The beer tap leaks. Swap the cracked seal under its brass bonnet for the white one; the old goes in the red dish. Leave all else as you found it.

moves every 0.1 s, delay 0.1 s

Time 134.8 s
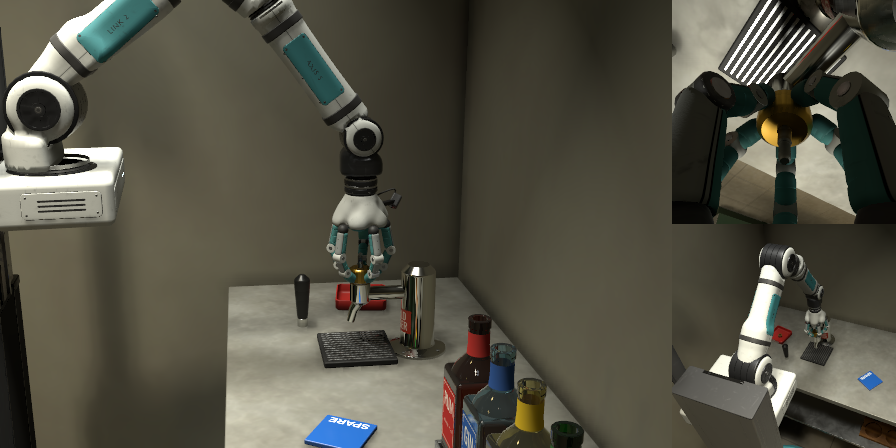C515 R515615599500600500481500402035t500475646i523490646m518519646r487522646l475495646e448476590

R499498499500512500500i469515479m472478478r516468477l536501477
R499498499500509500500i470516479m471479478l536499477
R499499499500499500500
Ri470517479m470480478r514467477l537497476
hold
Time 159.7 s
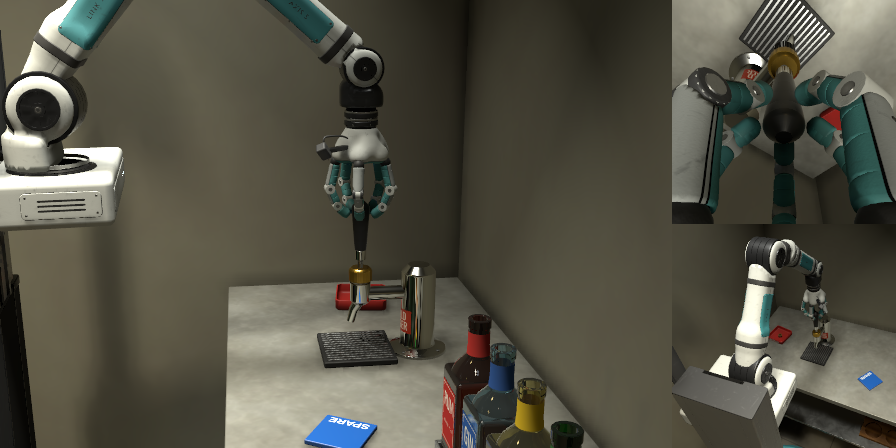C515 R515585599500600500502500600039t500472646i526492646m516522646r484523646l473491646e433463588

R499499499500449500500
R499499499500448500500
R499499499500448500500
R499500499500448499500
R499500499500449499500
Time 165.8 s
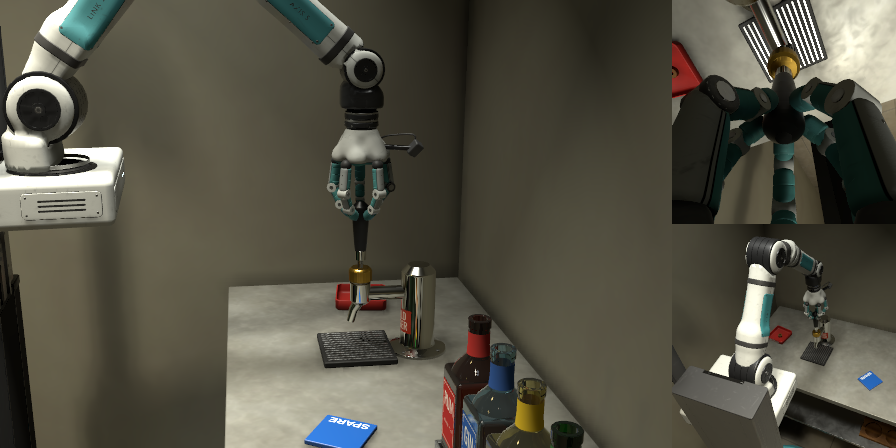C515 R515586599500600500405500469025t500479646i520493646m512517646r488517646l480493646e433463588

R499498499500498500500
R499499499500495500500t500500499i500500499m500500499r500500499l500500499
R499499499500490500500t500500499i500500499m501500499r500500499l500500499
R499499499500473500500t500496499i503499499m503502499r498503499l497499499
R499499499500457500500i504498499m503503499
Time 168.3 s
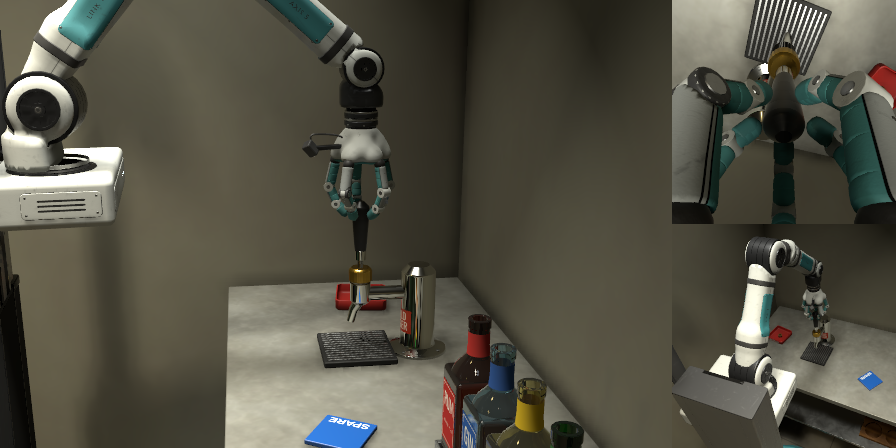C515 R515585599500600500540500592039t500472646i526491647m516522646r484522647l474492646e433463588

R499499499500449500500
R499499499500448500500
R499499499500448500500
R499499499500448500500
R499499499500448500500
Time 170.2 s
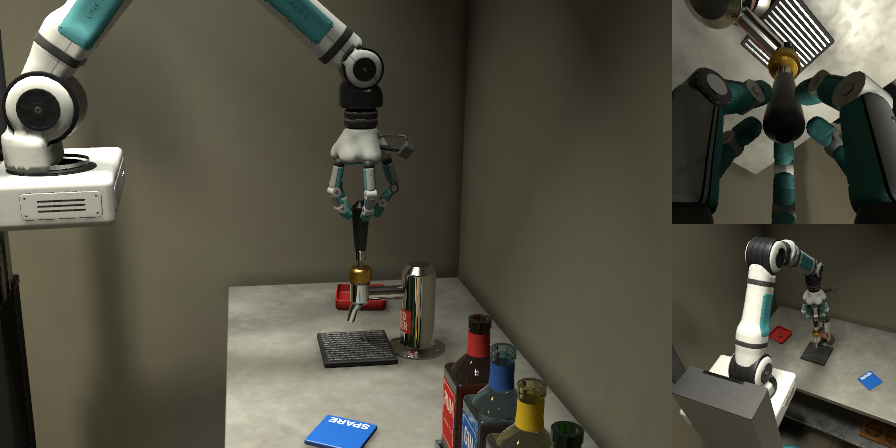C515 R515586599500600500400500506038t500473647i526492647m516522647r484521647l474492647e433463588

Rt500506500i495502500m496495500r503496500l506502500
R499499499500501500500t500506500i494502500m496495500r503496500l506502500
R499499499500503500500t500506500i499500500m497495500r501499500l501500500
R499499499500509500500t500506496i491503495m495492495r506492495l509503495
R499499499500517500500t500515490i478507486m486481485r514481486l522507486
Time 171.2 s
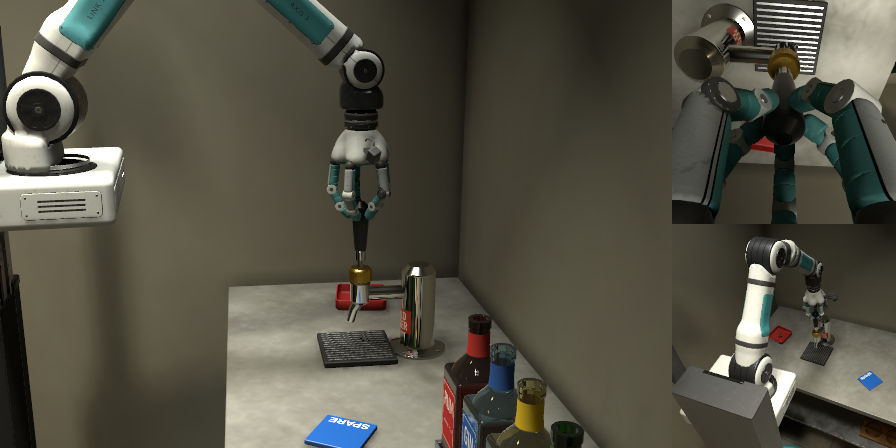C515 R515586599500600500435500576024t500480646i519493646m512516646r488517646l480494646e433463588

R499497499500553500500
R499497499500553500500
R499498499500552500500
R499498499500552500500
R499497499500553500500
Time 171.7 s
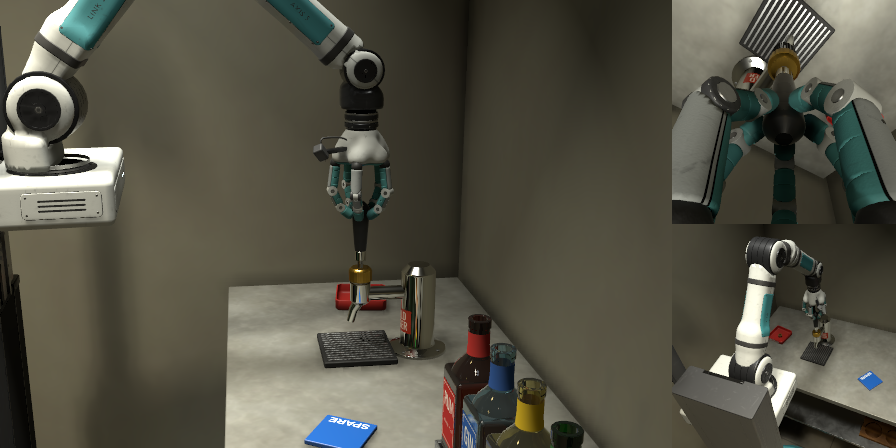C515 R515586599500600500529500596024t500480646i519493646m512516646r488517646l480494646e433463588

R499497499500553500500m478473474r519471475l534509475
R499498499500552500500
R499498499500552500500
R499497499500553500500
R499497499500553500500
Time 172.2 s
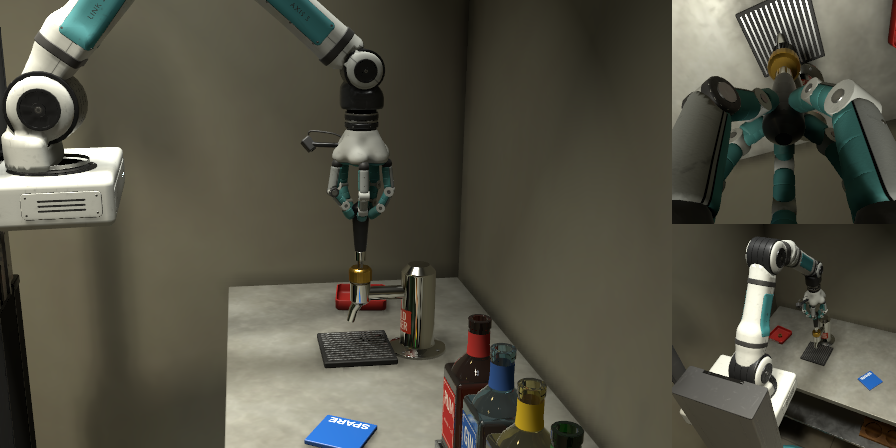C515 R515586599500600500596500527024t500480646i519494646m512516646r488517646l481494646e434463588

R499497499500552499500
R499497499500552499500
R499497499500553500500
R499497499500553500500
R499497499500553500500
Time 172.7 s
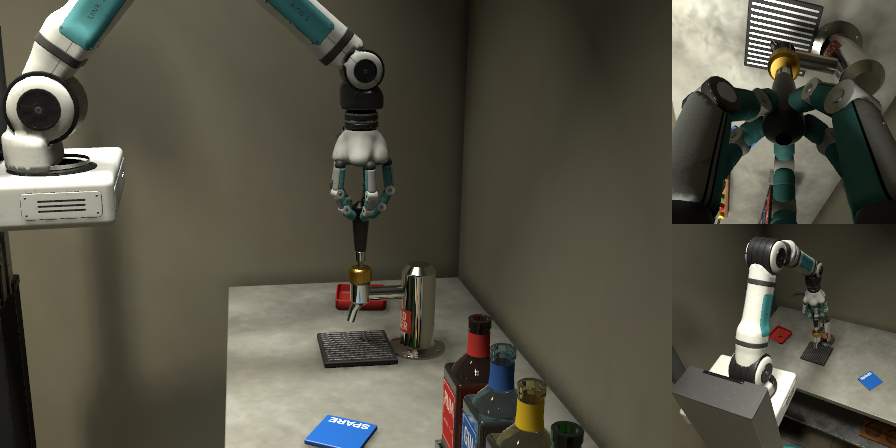C515 R515586599500600500574500433024t500480646i519494646m512516646r488517646l481494646e434463588

R499497499500552500500
R499497499500552500500t500524485i468513475m478473474l534509475
R499497499500553499500
R499497499500553499500
R499497499500552500500
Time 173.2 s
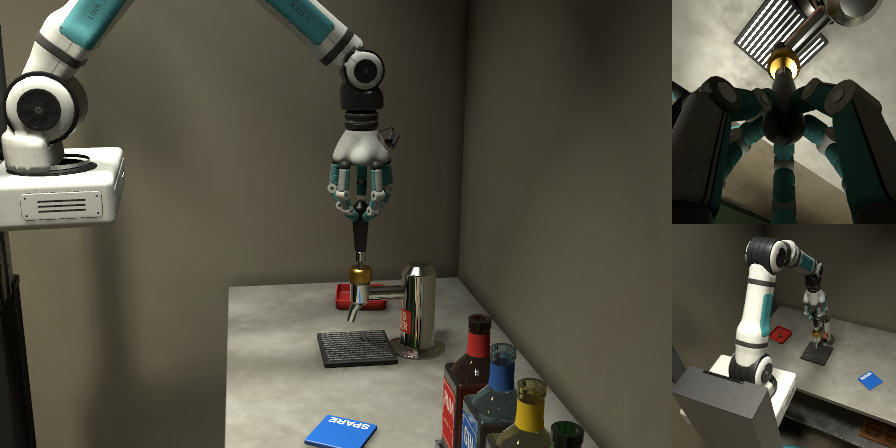C515 R515586599500600500483500401024t500480646i519494646m512516646r488517646l481494646e434463588

R499498499500552500500
R499498499500553500500
R499497499500553500500
R499497499500542500500
R499497499500521499500
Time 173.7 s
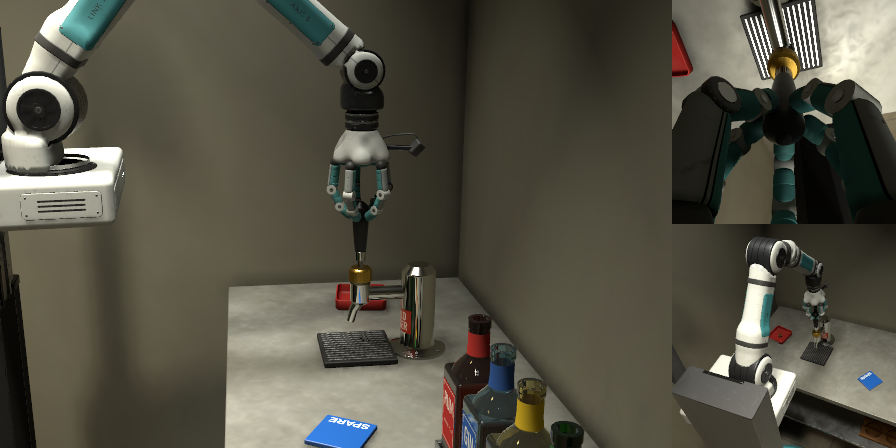C515 R515586599499600500409499459024t500480646i519494646m512516646r488517646l481494646e434463588

hold
R499497499500501500500
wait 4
R499496499
hold
hold
R499495499500499500500t500514492i481508488m486483487r511482488l520505488
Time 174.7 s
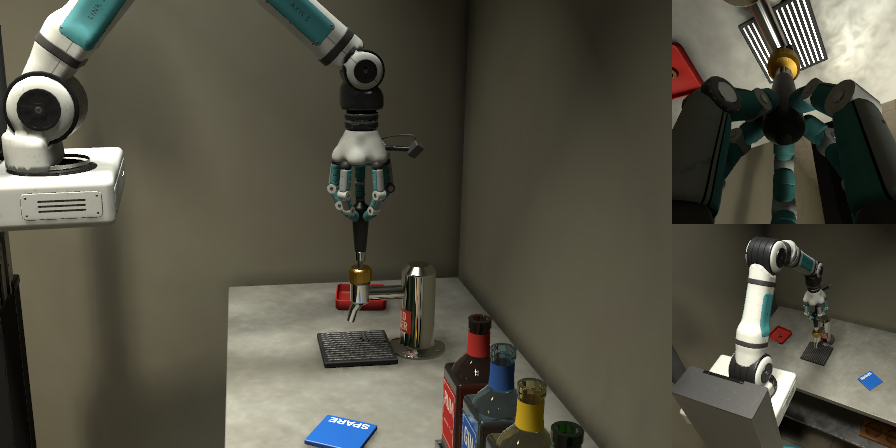C515 R515586599500600500405500469024t500480646i519494646m512516646r488516646l481494646e434463588

Rt500501499i498501499m499498499r501498499l502501499
R499496499500499500500t500499500i501500500m501500500r500501500l499500500
R499496499500498500500
R499497499500495500500t500500499i500500499m500500499r500500499
R499498499500490500500t500500499i500500499m500500499r500500499l500500499
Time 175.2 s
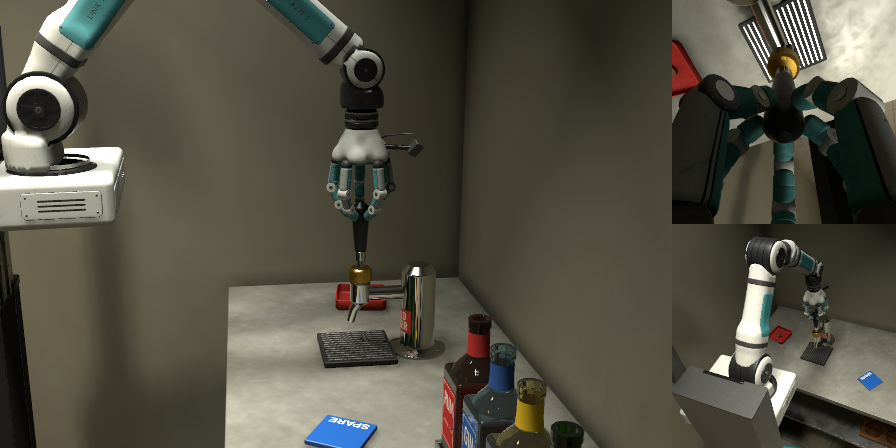C515 R515586599500600500406500467029t500477646i522493647m513518647r486519647l478493647e433463588

R499499499500473500500t500496499i503499499m502503499r498503499l497499499
R499499499500456500500t500495500i505498500m503505499r497504499l495499499
R499500499500449500500m503504500r498504500l496499500
R499500499500448500500r499502501
R498500499501448500500t500500501
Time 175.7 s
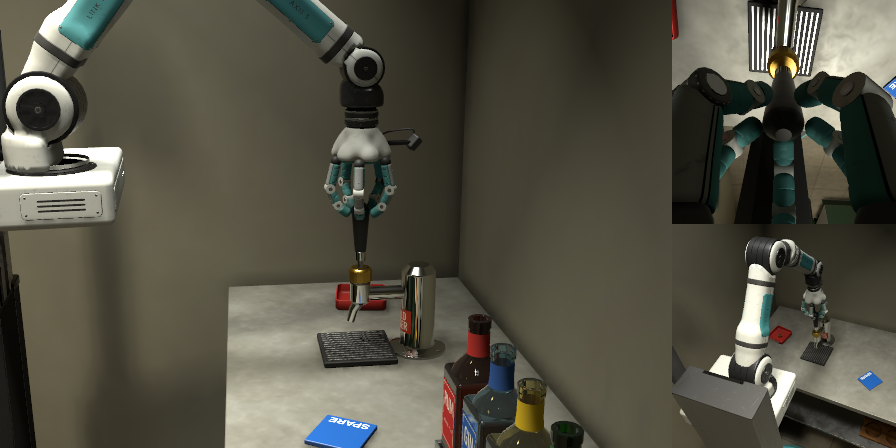C515 R515585599500600499440500420039t500472646i526492646m516522646r484522646l474492646e433463588

R499499499501448500500
R499499499500448500500
R499499499500448500500
R499499499500448500500
R499499499500448500500
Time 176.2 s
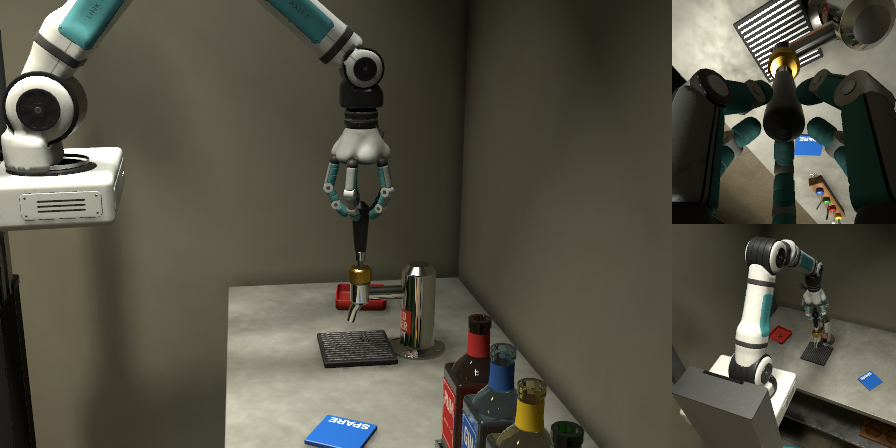C515 R515586599500600500535500406040t500472647i527491646m516523646r484523647l474491646e433463588

R499499499500448500500
R499499499500448500500
R499499499500448500500
R499499499500448500500
R499499499500448500500
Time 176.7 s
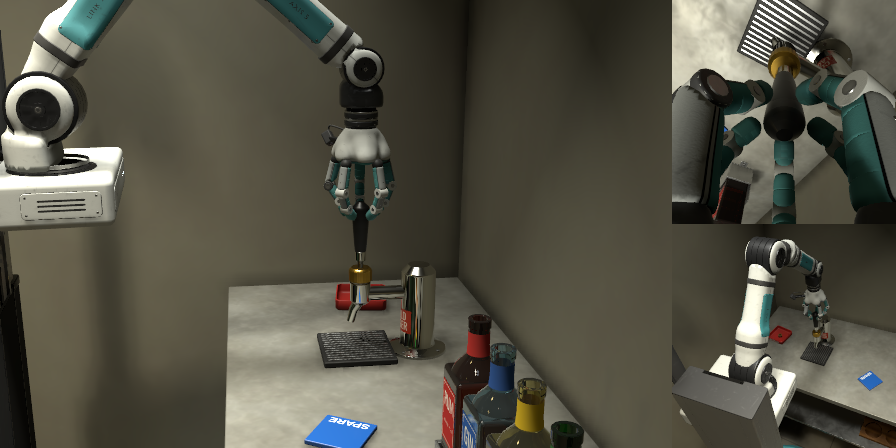C515 R515585599500600500598500479040t500472647i527491646m516523646r484523647l474491646e433463588

R499499499500448500500
R499499499500448500500
R499499499500458500500
R499499499500479500500
R499499499500494500500
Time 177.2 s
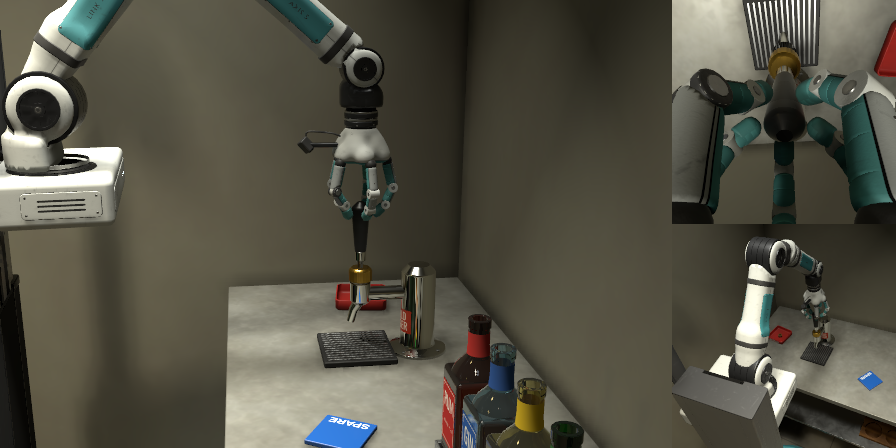C515 R515585599500600500575500566040t500472647i527491646m516523646r484523647l474491646e433463588

hold
hold
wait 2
R500501500
hold
R499500499
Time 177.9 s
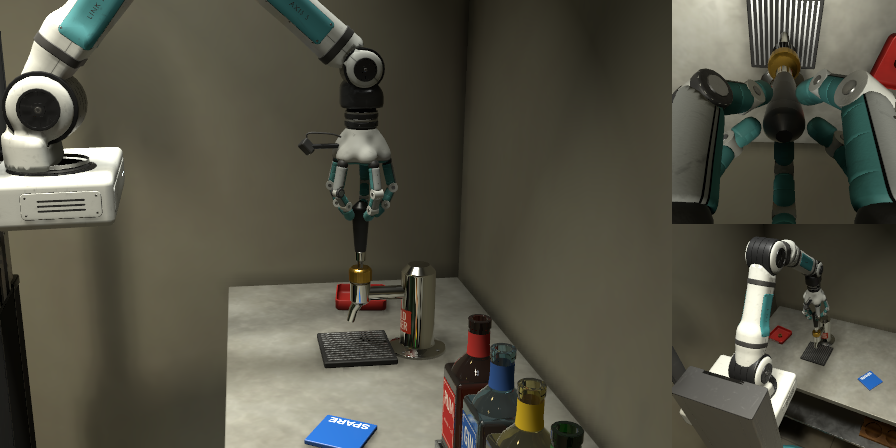C515 R515586599500600500571500570040t500472647i527491646m516523646r484523647l474491646e433463588

hold
hold
R499499499500501500500t500502500i499500500r501499500
Rt500505500i496501500m498497500r503496500l504501500
R499499499500501500500t500506500r503496500
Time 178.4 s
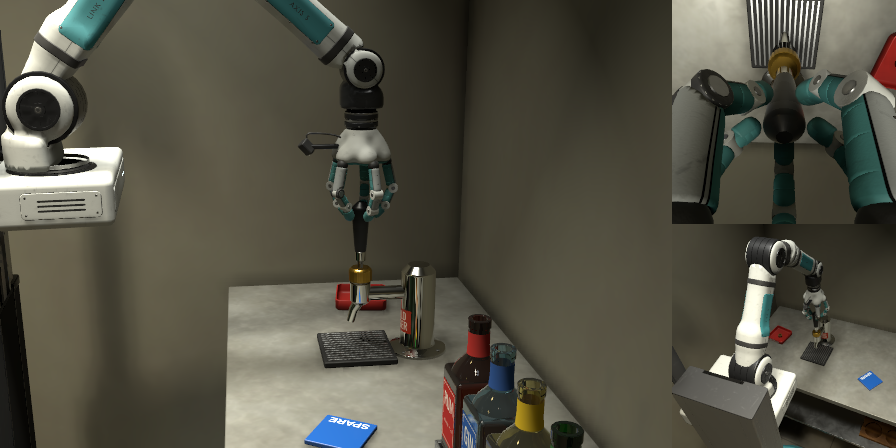C515 R515586599500600500572500569039t500474647i526492646m516523646r484522647l474491646e433463588

R499499499500502500500t500506500i496501500m498496500r503496500
Rt500506500i496501500m498496500r503496500l504501500
R499499499500503500500t500500499i496501500m497497500l504501500
R500499499500509500500i496502500m497496500r500500499l504501500
R500500500500517500500t500503499i499500500m499499500r501497499l500501500
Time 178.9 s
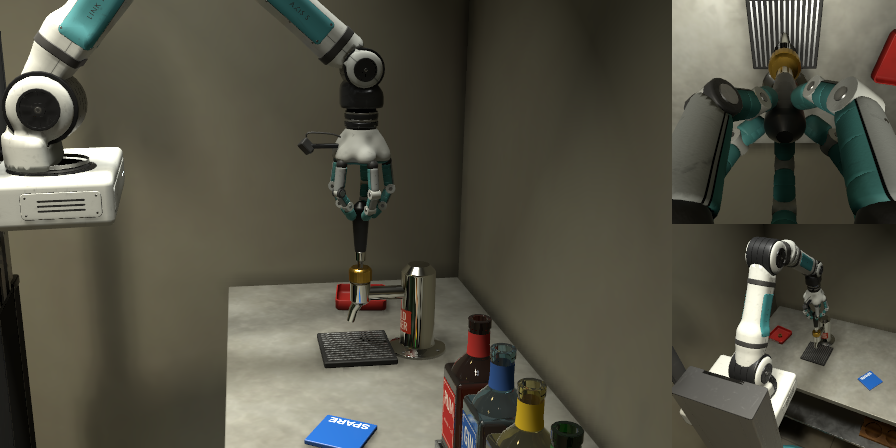C515 R515586599500600500576501565029t500478647i521493647m514519647r487519648l479493647e433463588

R499500499500532499500t500514495i487505493m491489493r509486492l513504493
R499500499500545499500t500522489i475509484m484480485r516477484l524508485
R499499499501551500500t500528482i467512474m479472475r521470474l533510475
R500499499501552500500m479472475l532510476
R500499499500552500500i468510476
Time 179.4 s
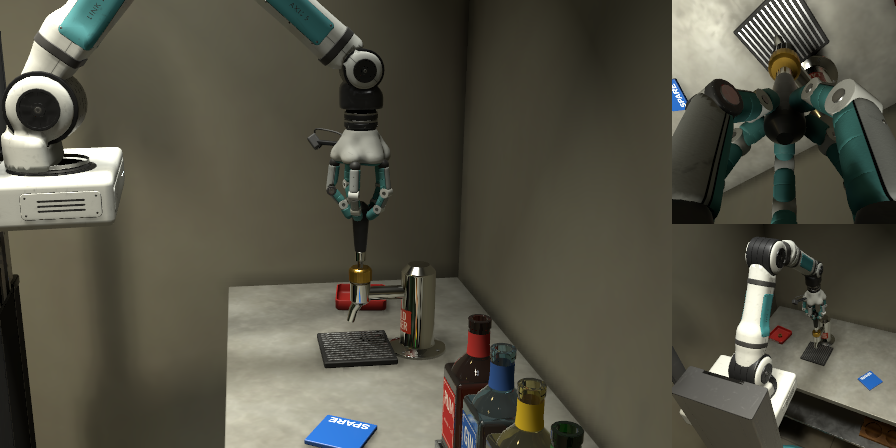C515 R515586599500600500600500497025t500481647i519494646m513517646r488517646l481493645e434463588

R500498499500552500500t500526483l531510477
R500498499500546500500
R500498499500533499500
R500498499500524499500
R500498499500522500500
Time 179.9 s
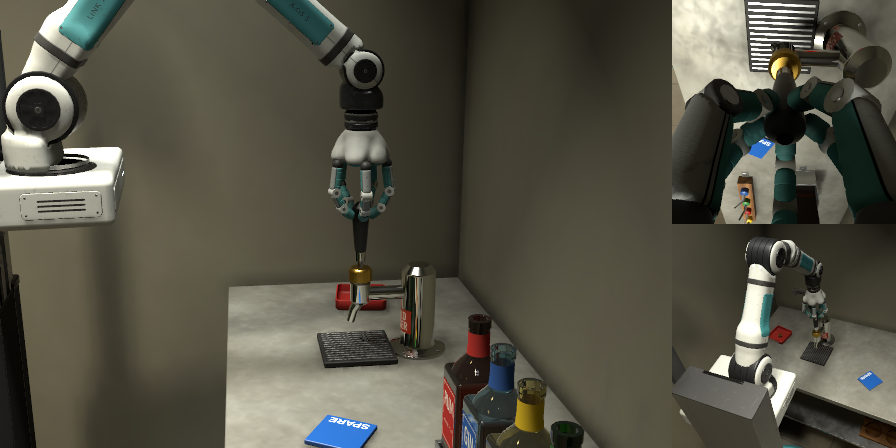C515 R515586599500600500567500426025t500481647i519492646m514516646r489518646l481495645e434463588

R500498499500519500500i469513476m477475475r518469475l531507477
R500498499500513499500
R500498499500509499500i469515476m475476475r517468475l531505478
R500498499500508500500
R500498498500507500500
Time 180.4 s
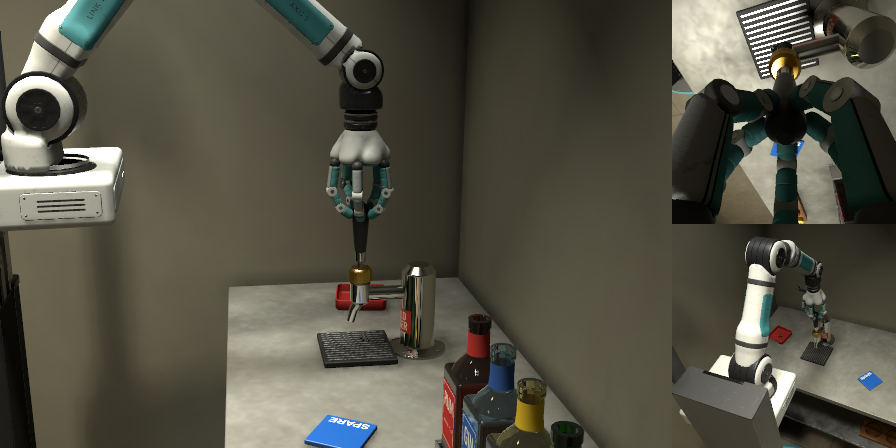C515 R515586599500600500545500411025t500481646i519491646m515515646r490518646l481496645e434463588

R500498498500507500500i470516476m475476475r516468475l532504478
R500498499500508499500
R499499499500498500500i470517475m473477475l532502478
hold
Ri470518475r514467475l532501478
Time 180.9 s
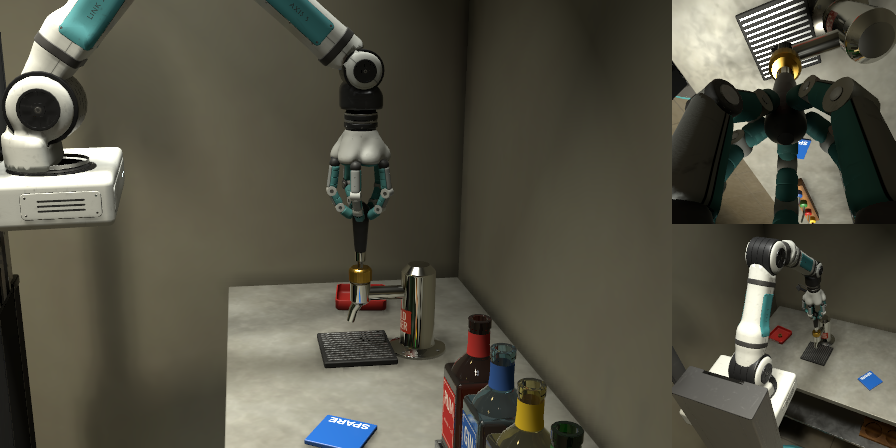C515 R515586599499600500541500409025t500481646i519491646m515515646r490518646l481495645e434463588

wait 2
R499499499500500499500t500516491i480512487m484484487r511480487l521503488
Rt500503498i496502498m497497498r502496498l504500498
Rt500499500i501500500m500501500r499500500l500499500
R499499499501500500500l500499500
Rt500500499m499500500r500500499l500500499
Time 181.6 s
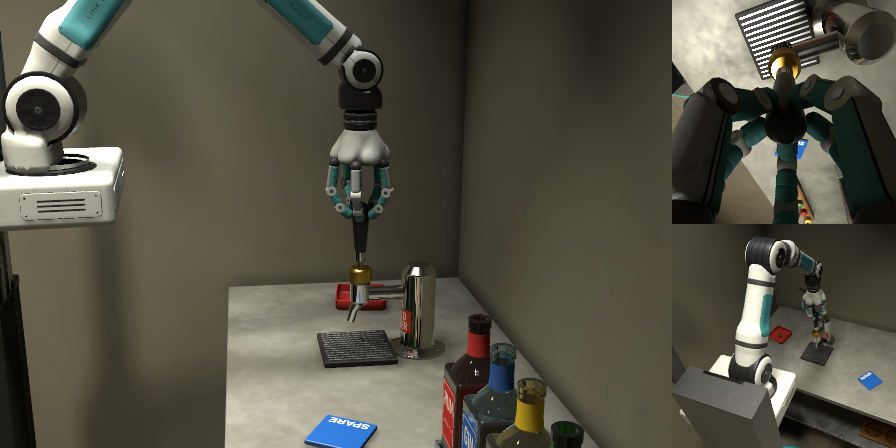C515 R515586599500600500542500409028t500479647i520490646m516517647r490520647l480495646e433463588

R499498499500500500500t500500499i500500499m500500499r500500499l500500499
R499489499t500497499i503499499m501503499r498502499l497499499
R498478499t500491500i508499500m503508500r494505500l492496501
R496467498t500487500i512499500m505511500r491508500l487494501
R490461497t500488500i512498501m505511500r491509500l487495501
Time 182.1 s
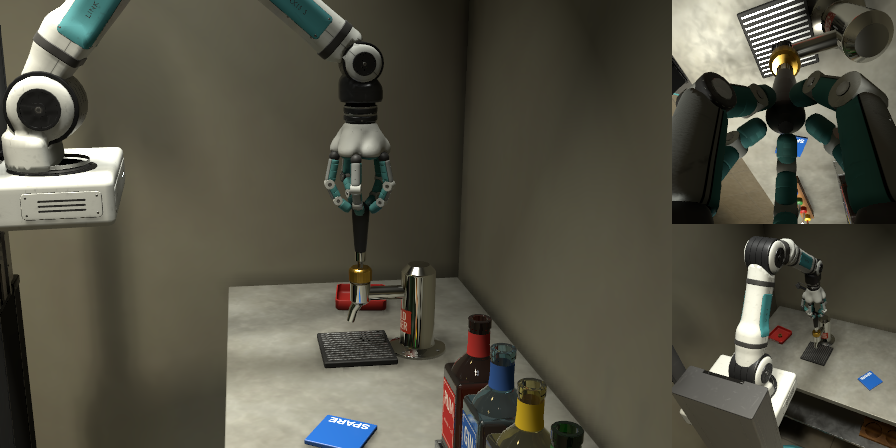C515 R515582599500600500542500409036t500474646i524490646m518520646r487522646l476494645e431461588

R476460496500501500500t500490500i512498500m506510500r493508500l489496500
R461463494t500491500i511497500m506509500r493508500l490496500
R451470492t500490500i511497500m506509500r493508500l490496500
R449480492t500489500i511497500m506509500r493509500l489496500
R455492493t500489500i511497500m506509500r493509500l489496500
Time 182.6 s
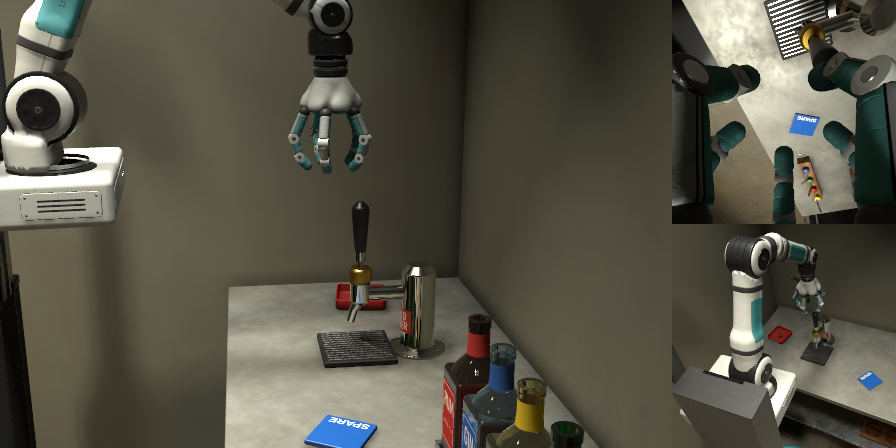C515 R499562597501600500542500409071t500457646i542486646m526536646r475535646l458486646e409451585

R465501494500501501500t500489500i511496500m507510500r493510500l489496500
R478508496t500489500i511496500m507510500r493510500l489496500
R489511498t500489500i511496500m507510500r493510500l489497500
R496508499t500489500i511496500m507509500r493509500l489497500
Rt500489500i511496500m507509500r494509500l489497500
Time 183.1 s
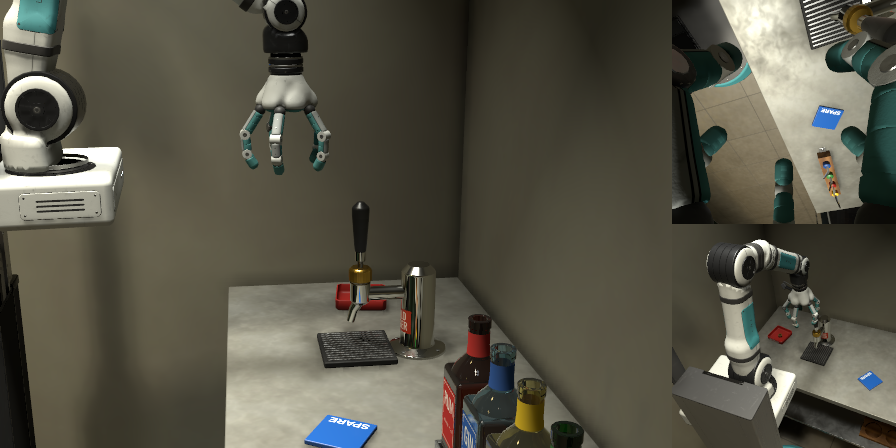C515 R483563595501600500541500409106t500439646i558481646m536550646r464549646l442481646e396449583

Rt500490500i511497500m507509500r494509500l489496500
Rt500490500i511497500m507509500r493509500l489496500
Rt500488500i511497500m506509500r493509500l489496500
Ri511496500m506509500r493509500l489497500
Rt500490500i510497500m506509500r494509500l490497500
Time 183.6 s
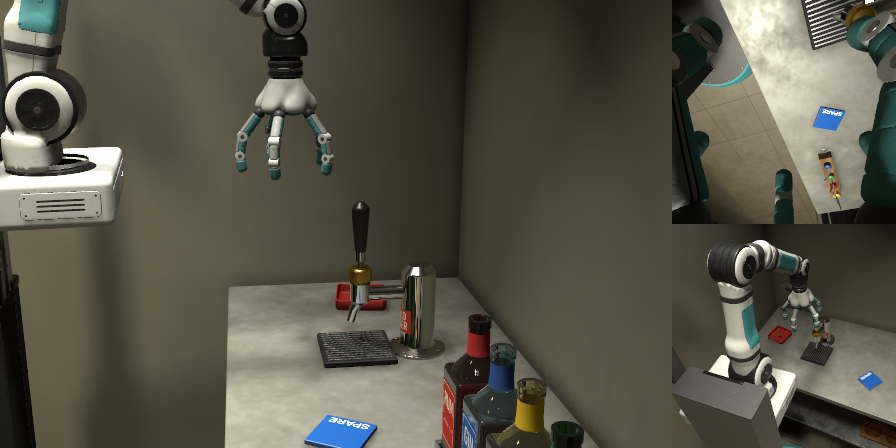C515 R483564595500600500541500409142t500421647i576476647m547564647r454563647l424475647e396449583

Ri506498500r496506500
Rt500495500r498503500
hold
hold
hold
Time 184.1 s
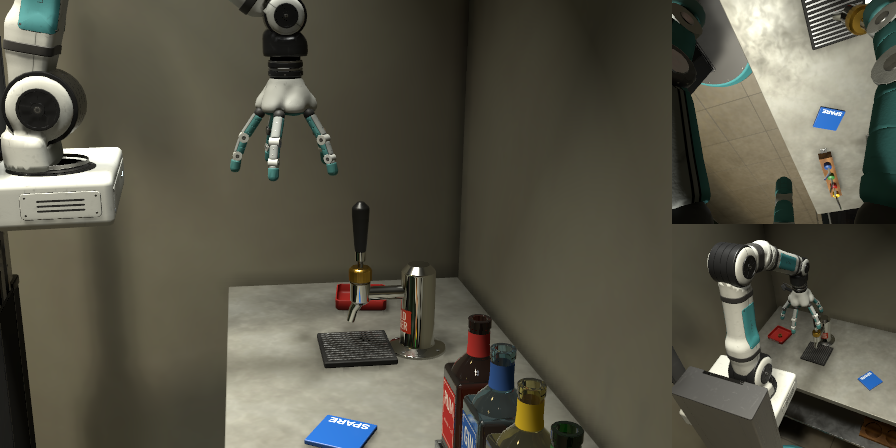C515 R483564595500600500541500409158t500410647i586472647m553573647r447573647l414472647e396449583

hold
hold
hold
hold
hold
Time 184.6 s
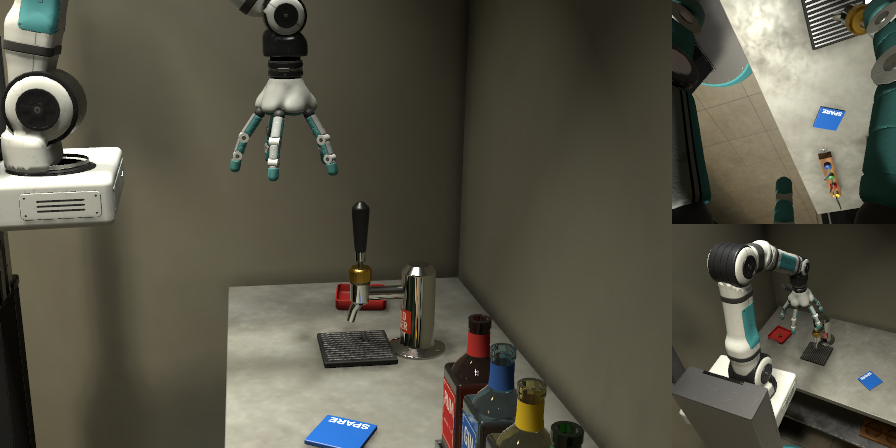C515 R483564595500600500541500409158t500410647i586472647m553573647r447573647l414472647e396449583

hold
hold
hold
hold
hold
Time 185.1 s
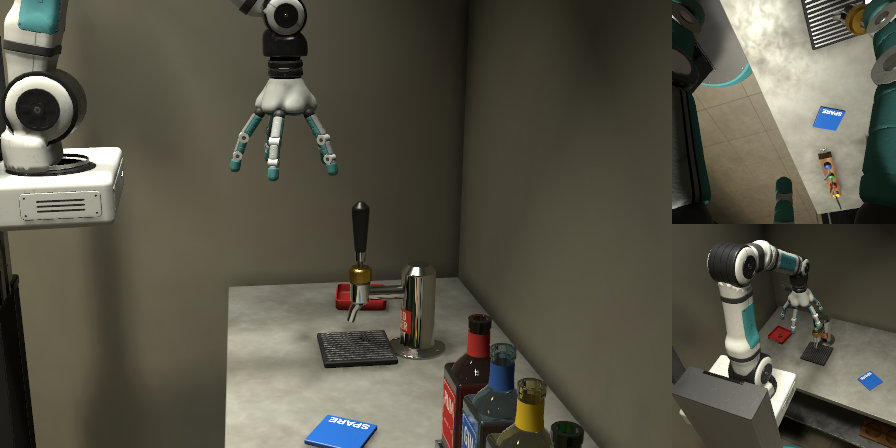C515 R483564595500600500541500409158t500410647i586472647m553573647r447573647l414472647e396449583

done
